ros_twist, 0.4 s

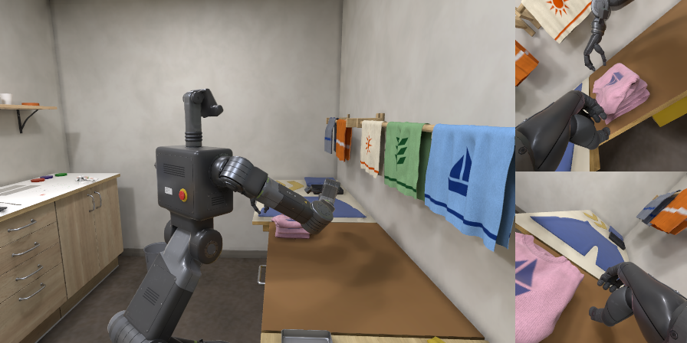R 624 -186 911, 19 16 -97, 75 61 25, 43, tips 15 18 125, 21 76 125, 4 76 125, -13 77 122, -28 79 109. L 457 75 901, 17 -20 -97, -63 73 -26, 16, tips 15 -33 124, 21 -63 125, 4 -65 125, -12 -63 122, -27 -66 109. Base. Camera -682 -984 1390, 71 68 -18, 69 -72 -1

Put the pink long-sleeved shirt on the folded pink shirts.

right_twist: {linear: {x: 0.006, y: 0.004, z: -0.003}, angular: {x: -0.01, y: 0.00, z: -0.01}}
right_gripper: {position: 0.043}
right_thumb: {thumb_x: 0.000, thumb_y: 0.000, thumb_z: 0.000}
right_index: {index_x: 0.000, index_y: 0.000, index_z: 0.000}
right_middle: {middle_x: 0.000, middle_y: 0.000, middle_z: 0.000}
right_ring: {ring_x: 0.000, ring_y: 0.000, ring_z: 0.000}
right_little: {little_x: 0.000, little_y: 0.000, little_z: 0.000}
left_twist: {linear: {x: 0.003, y: 0.003, z: -0.005}, angular: {x: 0.00, y: 0.00, z: -0.02}}
left_gripper: {position: 0.015}
left_thumb: {thumb_x: 0.000, thumb_y: 0.007, thumb_z: 0.001}
left_index: {index_x: 0.001, index_y: -0.002, index_z: 0.001}
left_middle: {middle_x: -0.001, middle_y: 0.004, middle_z: 0.000}
left_ring: {ring_x: 0.000, ring_y: 0.000, ring_z: 0.000}
left_little: {little_x: 0.000, little_y: 0.000, little_z: 0.000}
cmd_vel: {linear: {x: 0.000, y: 0.000}, angular: {z: 0.000}}
